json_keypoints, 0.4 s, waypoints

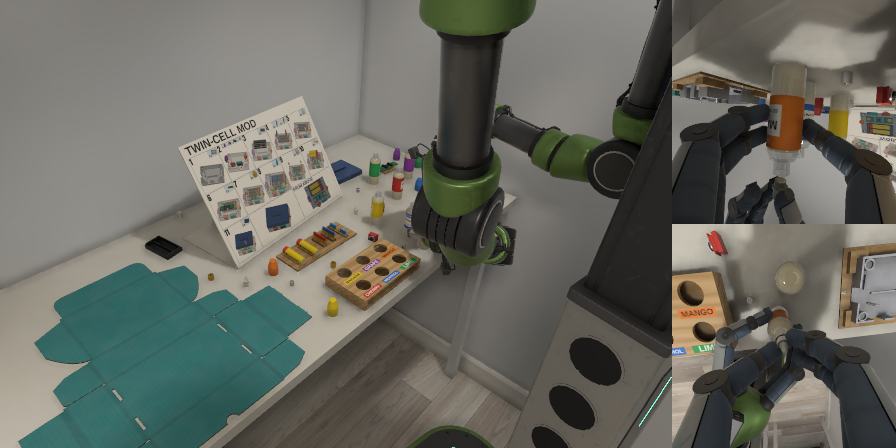R 390 -155 942, 5 -6 -100, 17 -98 7, 7, tips 0 -11 145, 12 10 147, -12 16 147. L 391 -152 877, 78 -45 -44, 50 87 0, 25, tips 0 23 145, 12 -20 146, -12 -19 146. Base. Camera -231 617 1545, 65 -51 -57, -60 -80 3
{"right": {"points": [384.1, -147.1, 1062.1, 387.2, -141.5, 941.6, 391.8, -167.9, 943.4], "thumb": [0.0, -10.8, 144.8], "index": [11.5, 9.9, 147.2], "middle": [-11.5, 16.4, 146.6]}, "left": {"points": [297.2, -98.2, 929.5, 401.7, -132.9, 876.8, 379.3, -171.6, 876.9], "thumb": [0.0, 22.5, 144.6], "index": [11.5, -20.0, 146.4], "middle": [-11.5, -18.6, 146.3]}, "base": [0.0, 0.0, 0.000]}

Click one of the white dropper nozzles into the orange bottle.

{"right": {"points": [382.5, -146.5, 1057.9, 387.0, -145.1, 937.6, 390.4, -164.7, 939.1], "thumb": [0.0, -3.7, 142.2], "index": [11.5, -1.0, 142.5], "middle": [-11.5, 15.9, 146.6]}, "left": {"points": [297.1, -98.2, 929.4, 398.0, -139.1, 876.7, 382.8, -165.3, 876.8], "thumb": [0.0, 7.1, 139.4], "index": [11.5, -7.1, 142.4], "middle": [-11.5, -6.7, 142.4]}}
